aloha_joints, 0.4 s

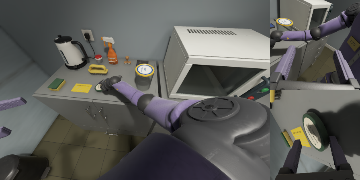R joints 41 12 -20 54 -148 40 -104, 547 -134 898, 71 23 -66, -63 -21 -75, 50. L joints 36 39 -7 104 -48 88 -43, 306 101 1189, -21 -98 -7, -97 20 15, 68. Torso joints 441. Camera 93 -47 1359, 49 -40 -77, -63 -78 0
[0.624, 0.687, -0.118, 1.813, -0.834, 1.536, -0.753, 1.00, 0.709, 0.201, -0.358, 0.937, -2.591, 0.694, -1.814, 0.74, 0.441]

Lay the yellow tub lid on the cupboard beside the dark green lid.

[0.623, 0.688, -0.117, 1.815, -0.833, 1.535, -0.753, 1.00, 0.704, 0.254, -0.377, 1.112, -2.638, 0.970, -1.694, 0.74, 0.441]
